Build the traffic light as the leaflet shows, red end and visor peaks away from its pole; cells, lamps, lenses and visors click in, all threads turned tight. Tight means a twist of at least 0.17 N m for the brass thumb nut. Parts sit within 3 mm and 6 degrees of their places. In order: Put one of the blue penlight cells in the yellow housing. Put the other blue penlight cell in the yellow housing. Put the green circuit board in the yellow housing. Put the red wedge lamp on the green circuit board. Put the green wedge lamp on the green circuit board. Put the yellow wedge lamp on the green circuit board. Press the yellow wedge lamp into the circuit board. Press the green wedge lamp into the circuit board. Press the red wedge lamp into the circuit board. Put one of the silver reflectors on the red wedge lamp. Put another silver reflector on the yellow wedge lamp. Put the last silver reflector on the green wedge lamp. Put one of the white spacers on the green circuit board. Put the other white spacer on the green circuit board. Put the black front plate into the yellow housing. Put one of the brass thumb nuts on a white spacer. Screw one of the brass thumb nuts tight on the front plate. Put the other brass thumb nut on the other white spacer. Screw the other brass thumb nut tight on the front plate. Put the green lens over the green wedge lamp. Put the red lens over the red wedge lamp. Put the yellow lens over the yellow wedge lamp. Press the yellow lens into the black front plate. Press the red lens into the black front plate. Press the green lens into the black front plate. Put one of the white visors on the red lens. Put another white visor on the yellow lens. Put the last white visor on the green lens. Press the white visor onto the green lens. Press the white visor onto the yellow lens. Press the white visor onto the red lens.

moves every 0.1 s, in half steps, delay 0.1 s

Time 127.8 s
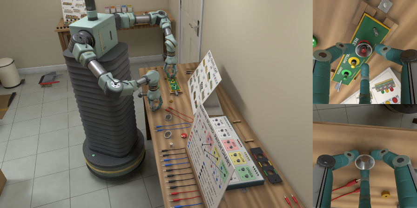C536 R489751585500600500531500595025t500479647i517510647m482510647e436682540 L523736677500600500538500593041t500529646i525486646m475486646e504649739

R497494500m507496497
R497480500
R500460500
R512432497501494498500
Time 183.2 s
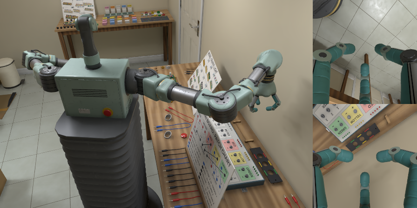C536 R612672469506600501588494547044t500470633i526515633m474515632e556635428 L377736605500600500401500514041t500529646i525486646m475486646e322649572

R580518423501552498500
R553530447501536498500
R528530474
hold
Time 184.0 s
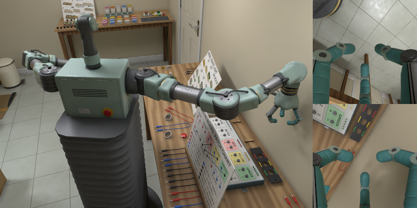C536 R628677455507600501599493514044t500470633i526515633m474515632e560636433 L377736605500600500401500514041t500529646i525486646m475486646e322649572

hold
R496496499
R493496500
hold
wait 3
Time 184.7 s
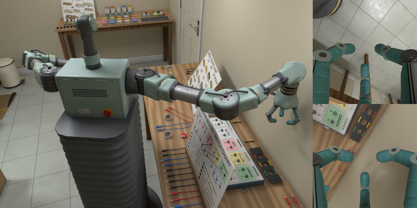C536 R628677455507600501599493515044t500470633i526515633m474515632e559636433 L377736605499600500401500514041t500529646i525486646m475486646e322649572

hold
Re498482499
Re495464496
Re489446494
Re490438497
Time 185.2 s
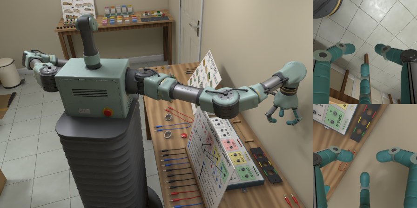C536 R628677455507600501599493515044t500470633i526515633m474515632e559635433 L377736605499600500401499514041t500529646i525486646m475486646e322649572

Re492438501
Re491434505
R498498499e493436510
Re493432515
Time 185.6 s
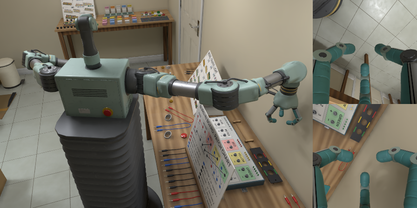C536 R628677455507600501599493515044t500470633i526515633m474515632e557625432 L377736605499600500401499514041t500529646i525486646m475486646e322649572

Re494432521
Re495430526
Re496430532
Re499434537
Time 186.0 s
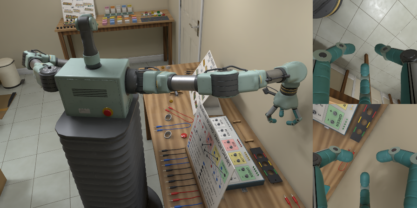C536 R628677455507600501599493515044t500470633i526515633m474515632e556615435 L377736605499600500401499514041t500529647i525486646m475486646e322649572

Re500436543
Re502440547
Re503442552
R497496498e504446556
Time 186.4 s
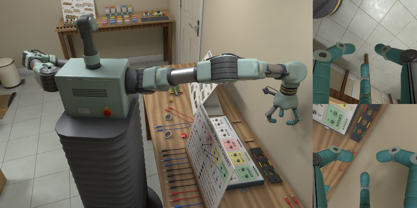C536 R628677455507600501599493515044t500470633i526515633m474515632e556605440 L377736605499600500401499514041t500529647i525486646m475486646e322649572

Re508452559
hold
Re504478534
hold
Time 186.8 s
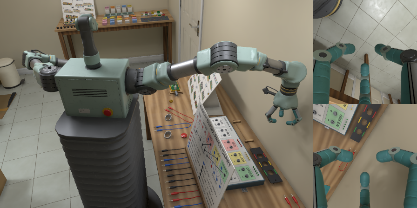C536 R628677455507600501599493515044t500470633i526515633m474515632e557598449 L377736605499600500401499514041t500529646i525486646m475486646e322649572

hold
hold
hold
hold
R490500510
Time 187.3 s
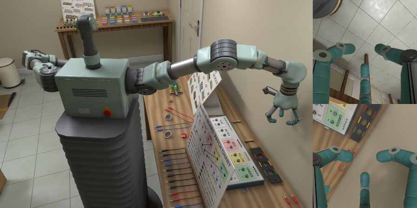C536 R628677455507600501599493515044t500470633i526515633m474515632e557596451 L377736605499600500401499514041t500529646i525486646m475486646e322649572

R480508523499500502500
R466534544500500503500
R452564562
R443590577500500503500e513488543
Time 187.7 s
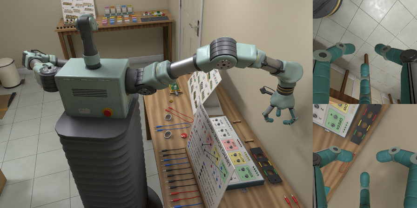C536 R625679459506600500599494515044t500470633i526515633m474515632e556595451 L377736605499600500401499514041t500529647i525486646m475486646e322649572

R442604582499500504500e523492568
R448618574e537506586
R462628559501502506500e548532588
R487636530501502506500e559564578
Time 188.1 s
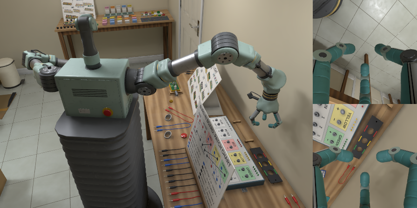C536 R617695471504600500599496515044t500470633i526515633m474515632e559594459 L377736605499600500401499514041t500529647i525486646m475486646e322649572

R512640501501502506500e564594562
R534638473e565618547
R547634455500500503500
R548634454500500503500
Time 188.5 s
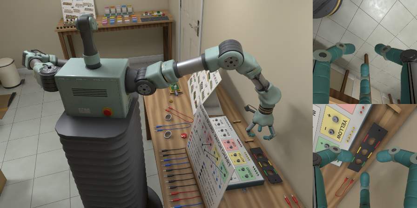C536 R619717472501600500599499514044t500470633i526515633m474515632e568605469 L377736605499600500401499514041t500529646i525486646m475486646e322649572

R541630461
R525616474
R513594487
R505558494
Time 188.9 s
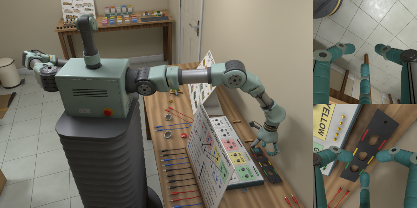C536 R625736467499600500599501514044t500470633i526515633m474515632e574627471 L377736605499600500401499514041t500529647i525486646m475486646e321649571

R500530497
hold
R497500498500500500500
R497498498
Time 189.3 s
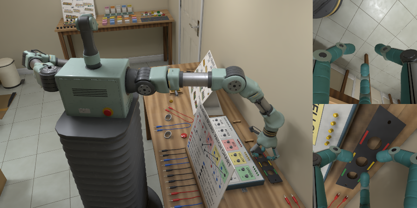C536 R626742466500600500599500514044t500470633i526515633m474515632e575634472 L377736605500600500401500514041t500529646i525486646m475486646e321649571

hold
R497500498
R494508498
R491520498
R488532499
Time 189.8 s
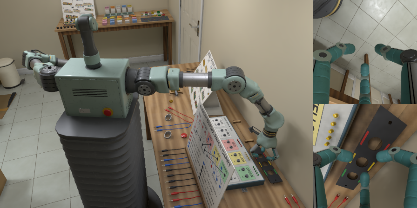C536 R625743466500600500599500514044t500470633i526515633m474515632e575635472 L377736605499600500401499514041t500529646i525486646m475486646e321649571

R488540499
R491542498
R493538500
R493534500
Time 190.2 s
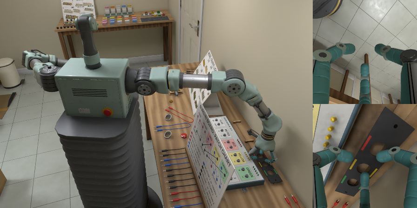C536 R624747466499600500599501514044t500470631i526515633m474515632e576638473 L377736605500600500401500514041t500529646i525486646m475486646e321649572

hold
Rt500499503
Rt500497505
hold
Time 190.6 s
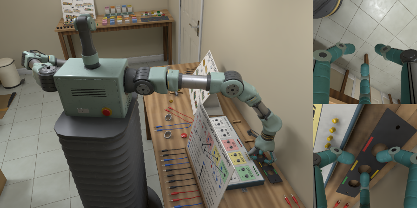C536 R624748466498600500599502514043t500472629i526515633m474515632e576641473 L376736605500600500401500514041t500529646i525486646m475486646e322649572

Rt500496506
R497526500t500496506
R497510500t500497506
R497490500t500496506
R497472500t500495506
